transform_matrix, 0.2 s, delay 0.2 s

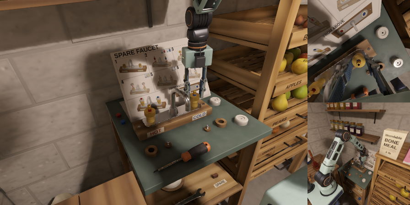R 533 -33 107, 1 0 -100, -34 -94 0, 42. Base. Camera 24 357 474, 78 -32 -54, -43 -90 -8
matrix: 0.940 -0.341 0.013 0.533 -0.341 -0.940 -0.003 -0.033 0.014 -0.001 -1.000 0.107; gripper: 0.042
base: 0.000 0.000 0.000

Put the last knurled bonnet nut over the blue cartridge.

matrix: 0.287 -0.958 0.013 0.532 -0.958 -0.287 0.001 -0.033 0.002 -0.013 -1.000 0.106; gripper: 0.036
